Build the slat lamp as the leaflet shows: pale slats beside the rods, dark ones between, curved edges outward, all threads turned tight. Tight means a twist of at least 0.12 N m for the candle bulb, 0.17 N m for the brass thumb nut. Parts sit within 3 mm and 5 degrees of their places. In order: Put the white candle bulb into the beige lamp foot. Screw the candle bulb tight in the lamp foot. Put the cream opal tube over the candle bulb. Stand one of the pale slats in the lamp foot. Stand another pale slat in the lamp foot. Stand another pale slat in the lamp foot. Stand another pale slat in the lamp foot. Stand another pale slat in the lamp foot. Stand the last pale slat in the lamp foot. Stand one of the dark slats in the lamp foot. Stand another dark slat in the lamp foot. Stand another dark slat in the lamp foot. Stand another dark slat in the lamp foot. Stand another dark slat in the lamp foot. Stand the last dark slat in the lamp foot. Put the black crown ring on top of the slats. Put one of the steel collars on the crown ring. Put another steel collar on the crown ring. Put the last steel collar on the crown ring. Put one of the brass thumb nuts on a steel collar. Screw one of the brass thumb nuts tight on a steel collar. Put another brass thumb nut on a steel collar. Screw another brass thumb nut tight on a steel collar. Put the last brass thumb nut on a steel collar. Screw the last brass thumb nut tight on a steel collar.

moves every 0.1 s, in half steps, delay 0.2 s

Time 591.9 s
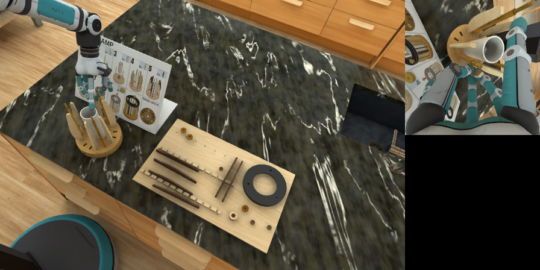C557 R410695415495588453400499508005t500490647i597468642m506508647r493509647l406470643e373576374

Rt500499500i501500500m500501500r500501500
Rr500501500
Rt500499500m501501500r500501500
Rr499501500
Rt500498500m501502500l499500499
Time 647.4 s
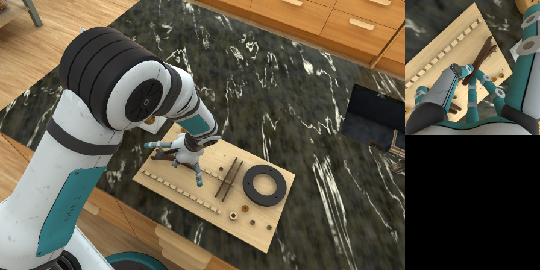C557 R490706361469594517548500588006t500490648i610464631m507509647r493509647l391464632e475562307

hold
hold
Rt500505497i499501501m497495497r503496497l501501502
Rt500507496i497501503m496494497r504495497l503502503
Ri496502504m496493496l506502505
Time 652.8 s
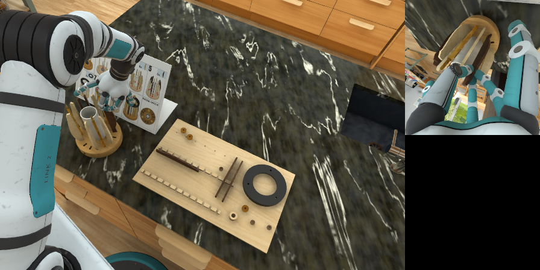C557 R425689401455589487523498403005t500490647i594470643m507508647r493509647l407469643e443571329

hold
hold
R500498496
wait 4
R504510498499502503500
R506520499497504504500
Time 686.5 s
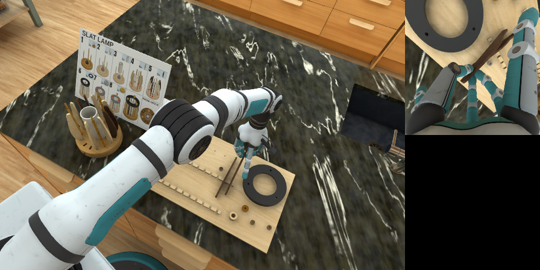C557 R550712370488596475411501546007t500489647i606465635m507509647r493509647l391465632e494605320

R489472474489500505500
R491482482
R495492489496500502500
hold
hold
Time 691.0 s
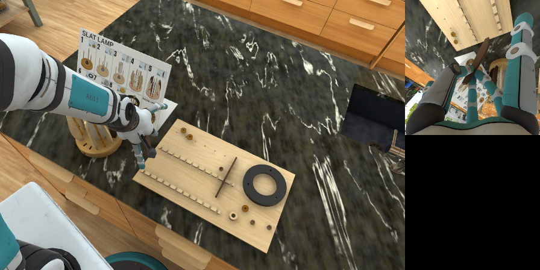C557 R460675366513591541405499532005t500490646i602467638m507509646r494508647l407470643e439537281

R417512499
R418514497501496502500
R409516497
R398520497501496502500
R387522498501496502500
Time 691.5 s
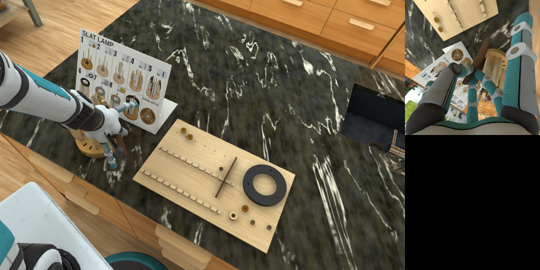C557 R437678366511591541404499529005t500490646i602467638m507509646r494508647l407470643e432537283

R381524499501496502500
R386522506501496502500
R400522514499496503500
R433520531
R472516547500498500500
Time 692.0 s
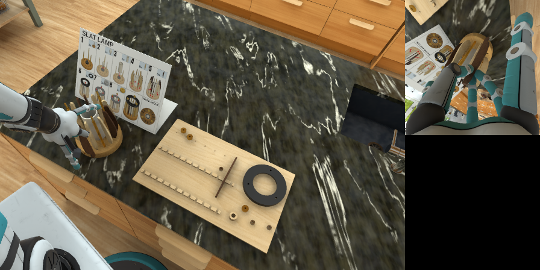C557 R407684368510591541403499526005t500490646i602467638m507509646r494508647l407470643e420541292

R498512550
R510508542
R509502527t500504498r505496497
R504498509501500502500
R502496499
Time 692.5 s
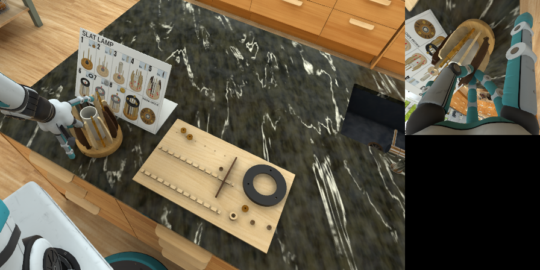C557 R404688380510591541403499525005t500490646i602467638m507509646r494508647l407470643e418546300

hold
hold
hold
hold
hold
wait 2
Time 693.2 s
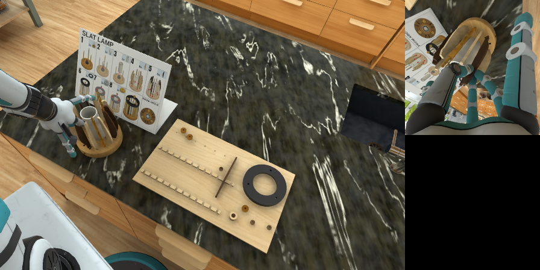C557 R404688380509591541403498525005t500490646i602467638m507509646r494508647l407470643e418546300

hold
R502498499
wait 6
R505500497
R507500496
hold
R503500496
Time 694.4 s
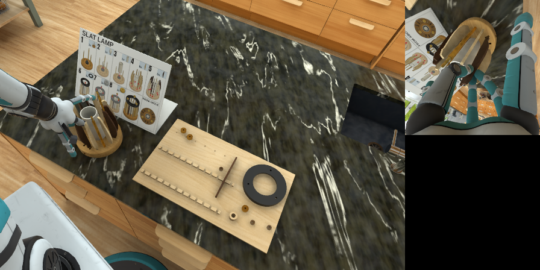C557 R404688380509591541403498525005t500490646i602467638m507509646r494508647l407470643e418546300

R501502497
R501502497
R501504497r504495497
R501506497
R501508497
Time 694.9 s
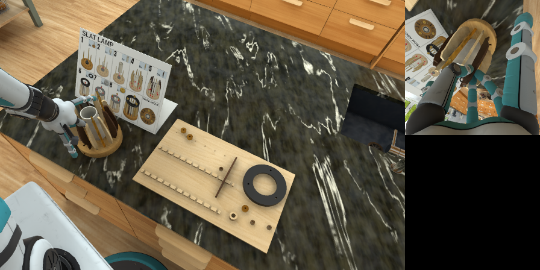C557 R405688380509591541403498525005t500490646i602467638m507509646r494508647l407470643e418547301

R501508497
hold
hold
hold
hold
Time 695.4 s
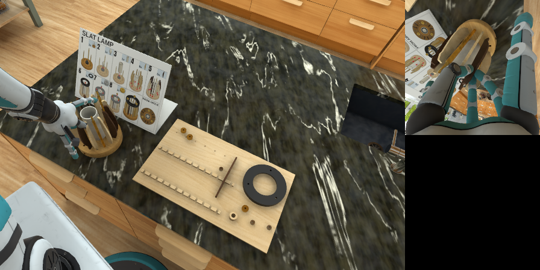C557 R405690380509591541403498525005t500490646i602467638m507509646r494508647l407470643e418547302

hold
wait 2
R501510497502500499500
R498520496501498497500
R497522495501498497500
R497516495
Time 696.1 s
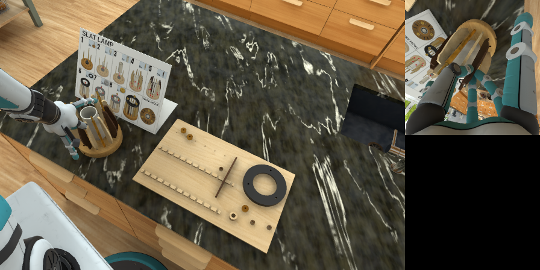C557 R405693380510590542403499524005t500490646i602467638m507509646r494508647l407470643e417549304

R499508494502500499500
Rt500503498m497497498r503496497
Rt500501499m499499499r501499499
Rt500499500m500501500r500501500
Rr500501500
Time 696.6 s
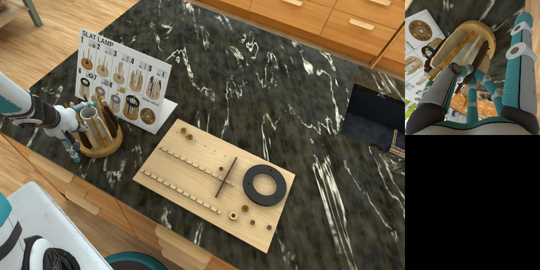C557 R404695379510590543403500524006t500489647i602467638m507508646r494508647l407470643e416550305

Rt500499500m501501500r499501500
Rt500499500m501501500r499501500
Rt500498500m501502500r499502500
Ri502499499r498503500l496499498
Ri506498495r499502500l489496493
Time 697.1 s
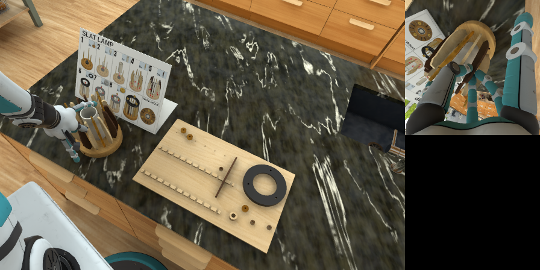C557 R404695379510590542403500524010t500487647i602467638m509510647r492510647l407470643e416550305

Rt500499500i505498496l486495491
Rl486496491
Ri504499497l490497493
Ri504499496l494498495
Ri504499496
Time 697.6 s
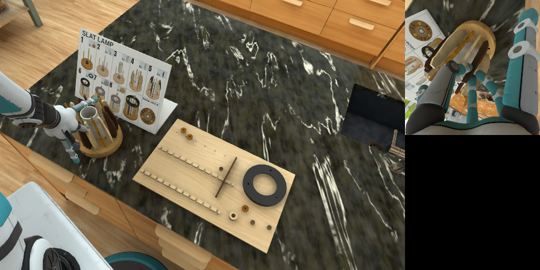C557 R404695379510590542403500524013t500486647i607465635m509511647r491512647l390465632e416550305

hold
R500494496l498499498
R503466483l497499497
R512440470
R551444472496502502500
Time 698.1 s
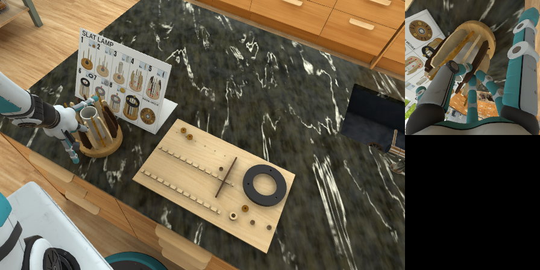C557 R404692378510590542403500524013t500486647i606465635m509512647r491512647l389464631e416548303

R595464484494504501500
R617484497492504502500
R619496501492504502500
R612498504492504502500
R602498503492504502500
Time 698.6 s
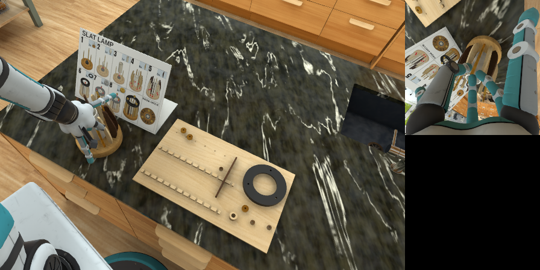C557 R428684375510592538404499527013t500486647i606465635m509512647r491512647l388464630e429542294

R601496501492506502500
R605496499489506501500
R608496502489506501500
R614498503490506503500
R620498502488506504500
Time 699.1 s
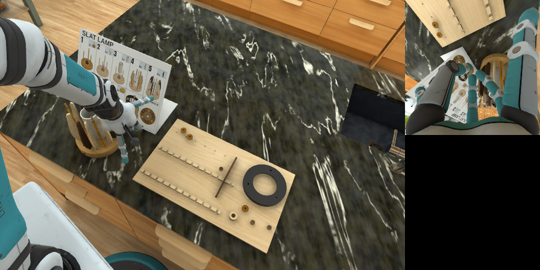C557 R456684375509595529405499532013t500486647i606465635m509512647r491512647l388464630e440543297

R623500501488506504500
R623508501488508504500
R619520501488508504500
R614534501488506504500
R610550501488506504500
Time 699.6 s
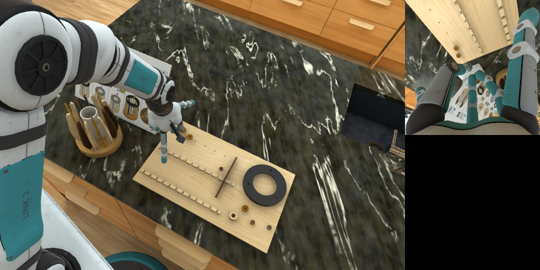C557 R488686376506598518408498538013t500486647i606465635m509512647r491512647l388464630e455549303

R606560501490508503500
R603564500490508503500
R601566501490506503500
R601566501492506502500
R601566501492506502500
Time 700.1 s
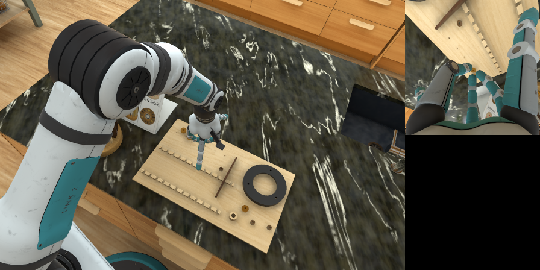C557 R517703377502600507410499544013t500486647i606465635m509512647r491512647l388464630e474567314

R600566499495506503500
R596562499495504503500
R580552500496504502500
R561540501
R533520499499502498500
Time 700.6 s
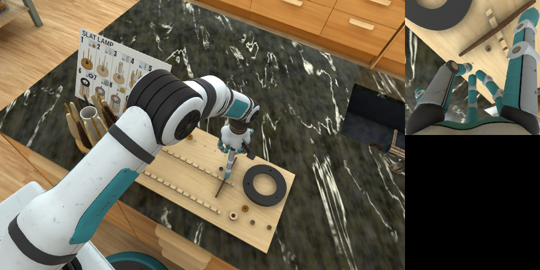C557 R542720377498600501412498548013t500486647i606465635m509512647r491512647l388464630e490592318

R510504497
hold
hold
hold
hold
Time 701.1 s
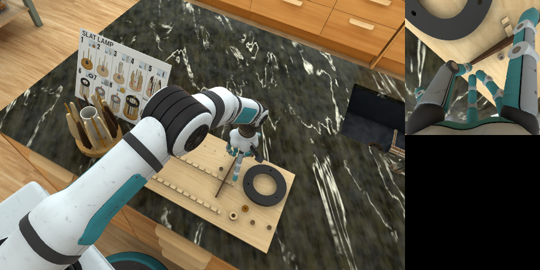C557 R547723377499600500413499548013t500486647i606465635m509512647r491512647l388464630e492597318

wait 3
R499498498
hold
hold
R498500496
R492510488500498500500
R487522479500496500500
R487532479499496498500
R490534485499496498500
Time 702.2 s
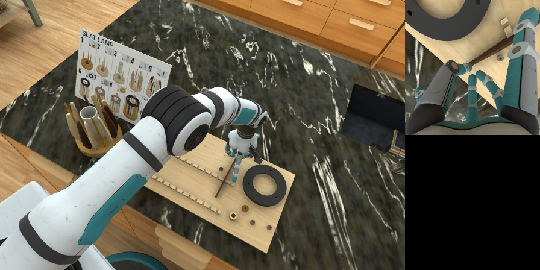C557 R545726375499600500412499547013t500486647i606465635m509512647r491512647l388464630e492597318

R494530492
R500520496
R501510497
R498506496
hold
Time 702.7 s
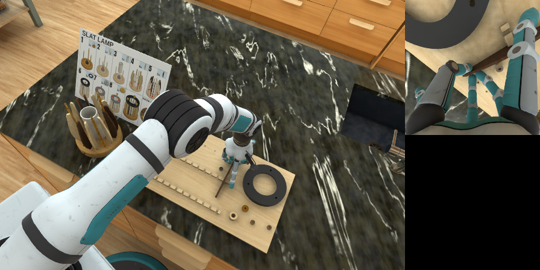C557 R544732374500600500411500546013t500486647i606465635m509512647r491512647l388464630e493600319

hold
Rt500502500i506498494m498499500r501498500l499500499
R501498497t500505500m497496500r503496500
Rt500505500m497496500r503495500
Rt500505500m497495500r504495500
Rt500501499m498498499r502498499
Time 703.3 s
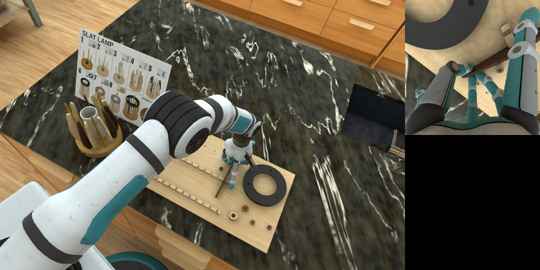C557 R544733374500600500411500546008t500488647i608465634m507510647r493510647l389464631e493601319

Rt500502498i504499496r502498498
Rt500502498l499500499
R499500498i503499497
R499500498t500502499
R499496498l499499499
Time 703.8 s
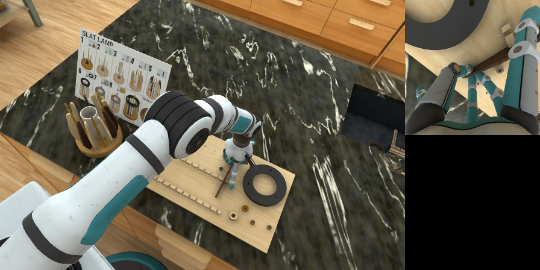C557 R544733374500600500411500546006t500489647i608465634m507509647r493508647l391465632e493601319

R500488496
R500478496496500502500
R499468494495500503500
R496456493493500504500
R494446487491500504500
R491438482489500505500
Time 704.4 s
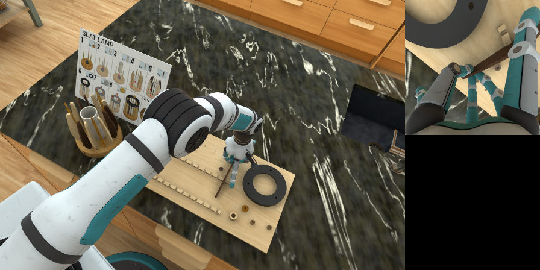C557 R544728373499600497411500546006t500489647i607465634m507509647r493509647l390464631e492597319

R488436477488500508500
R487436469488500508500
R484440463487500506500
R484448463489500505500
R483458466489500505500
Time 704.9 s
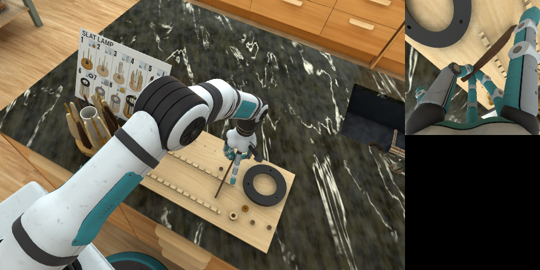C557 R541712367493599487411500546006t500489647i607465634m507509647r493508647l389464631e489586316

R487470473491500504500
R490480480495500503500
R496490487496500502500
hold
hold
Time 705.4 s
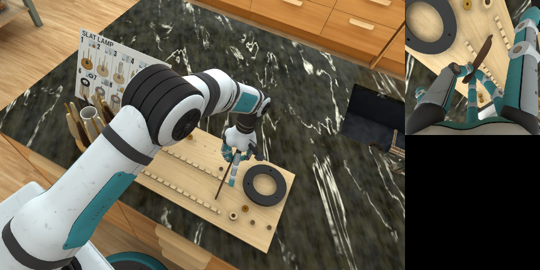C557 R537704360490598481411500546006t500489647i607465634m507509647r493508647l390464631e488581314

R499498498
Rt500503498i503499497m498498498r502498498
Rt500506497i501499499m496496497r504496497l502501502
Ri499500501r504495497l504502504
Ri498501502m496496497l506502505
Ri497501502l506502505
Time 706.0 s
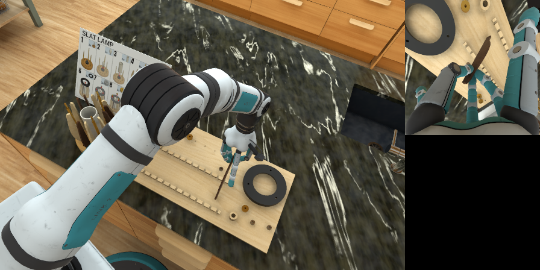C557 R537704360489597480411500546005t500490646i606465635m507509647r493508647l390464632e488581314

Ri497501502m496495497
Rl504501503
R501492497i496501503l502501501
R501460497i495502503m496496497
R500424496l501500501
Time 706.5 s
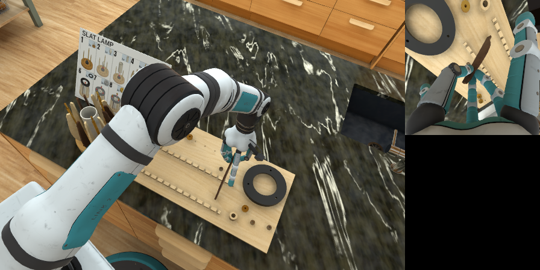C557 R537703360489597480411500546005t500490647i602467638m507508647r494508647l398467638e488580314

R498394496i498501501l504501503
R492386497502500499500i497501502
R456408502505502497500i496501502l501500501
R414444503508504498500
R386472506512504496500
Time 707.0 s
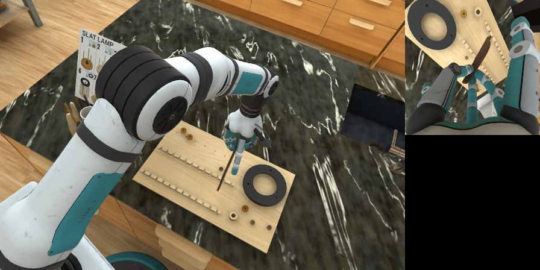C557 R533679360491598482411500546005t500490647i596469642m507508647r493508647l401468641e480565307

R377490506513504494500l498500499
R375498505514504493500
R377498506517504494500
R377496506519504493500
R377498504519506493500
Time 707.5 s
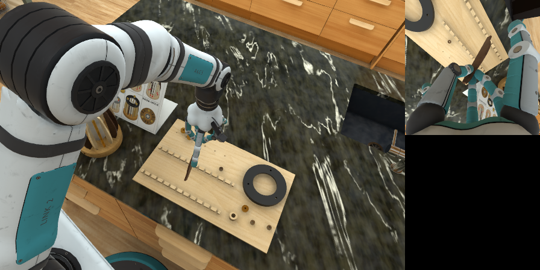C557 R501676363497600495413500550005t500490647i594470643m507508647r493508647l399467639e461549300

R377498504518506491500
R377498504520506490500
R375498505520506490500
R377498504520506490500
R381498504518506491500
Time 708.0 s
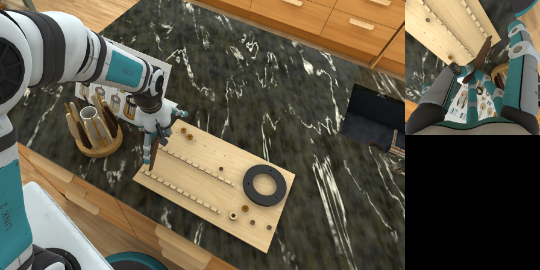C557 R471676366506599510416499554005t500490647i594470643m507508647r493508647l399468639e447542292

R386498504518506491500
R388498505516504492500
R391498506516504492500
R390500504516506492500
R386500506516506492500
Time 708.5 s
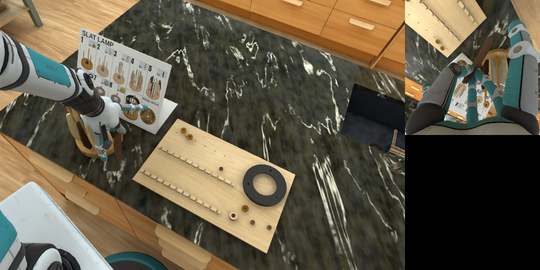C557 R437676368518595527418499558005t500490647i594470643m507508647r493508647l399468639e431538286

R382500506514504493500
R380500506513504494500
R379502505513504494500
R378506507511504495500
R400520510507502496500
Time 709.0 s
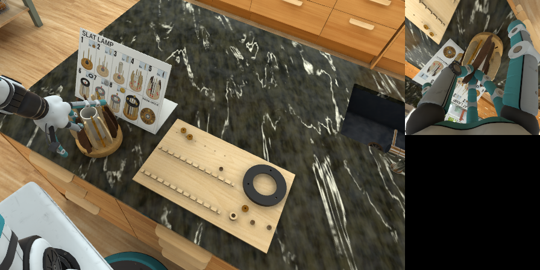C557 R405676371527589537421498561005t500490647i594470643m507508647r493508647l399468639e417541290

R445544516
R490552525503500501500
R523536538
R536518540
R535508534
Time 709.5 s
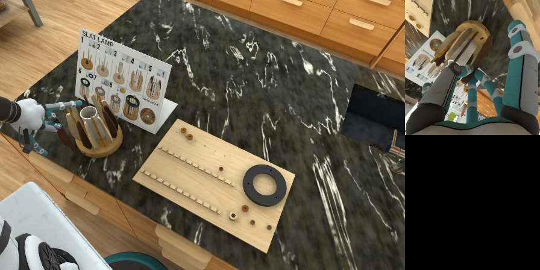C557 R392685376529587540421498562005t500490647i594470643m507508647r493508647l399468639e407548298

R522504522
R509500509
R503498501500500500500r505495496
hold
hold
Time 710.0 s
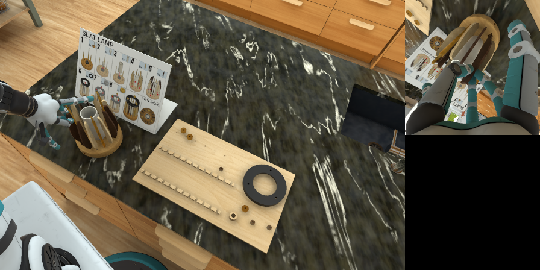C557 R398687383529587540421497562005t500490647i594470643m507508647r494508647l399468639e409551304

hold
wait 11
R507498496
R509500496
R507500496
R503502496
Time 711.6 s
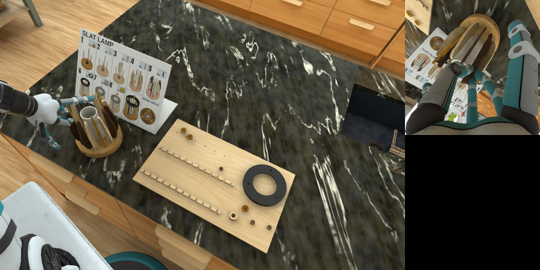C557 R398687383529587540421497562005t500490647i594470643m507508647r494508647l399468639e409551304

R503502496t500504498m495495496r504496497
R501502497
R501504497
R501506497
R501508497
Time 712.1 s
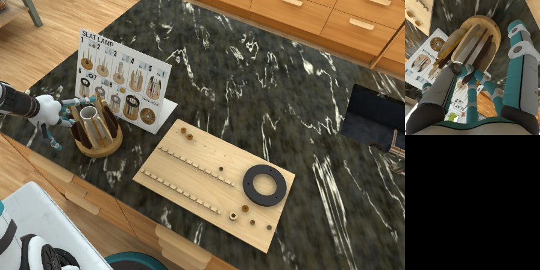C557 R399688383529587540421497562005t500490647i594470643m506508647r494508647l399468639e409551304

R501508497
Rt500505497m497497497
hold
Rm497497498
Rt500505498
